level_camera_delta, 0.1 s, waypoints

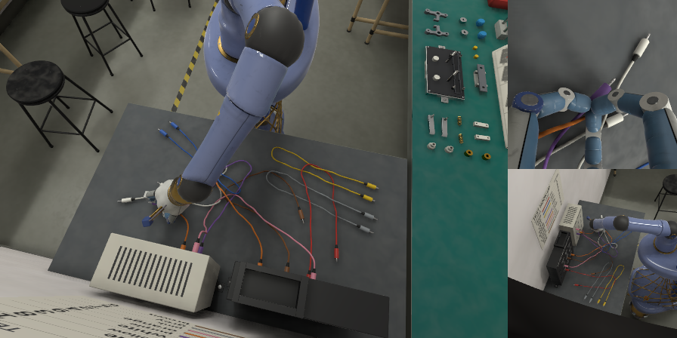R -242 791 231, -52 85 9, -27 -26 93, 2, tips 0 -10 133, 7 4 130, -7 6 133. Base. Camera 809, 2 92 39, 100 -2 0

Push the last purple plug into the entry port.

R500476500501500500498t500510494i491495494m513491489 B500500500
